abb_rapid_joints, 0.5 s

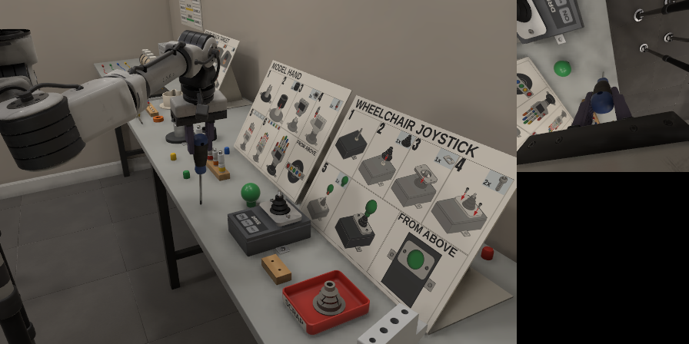R joints 95 91 -81 127 106 -89 -47, 569 -155 174, 3 21 -98, -98 17 1, 31. Torso joints 654. Base. Camera 172 -988 541, 50 75 -43, 82 -57 -4
MoveAbsJ [95.4,91.2,-80.8,127.1,105.7,-88.7,-47.4], vmax, fine, tool0;
g_MoveTo 31.1;
Set_torso [654.0];
Set_base [0.0,0.0,0.0];

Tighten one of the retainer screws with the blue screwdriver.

MoveAbsJ [94.9,92.5,-77.8,126.4,108.3,-90.5,-46.9], vmax, fine, tool0;
g_MoveTo 22.4;
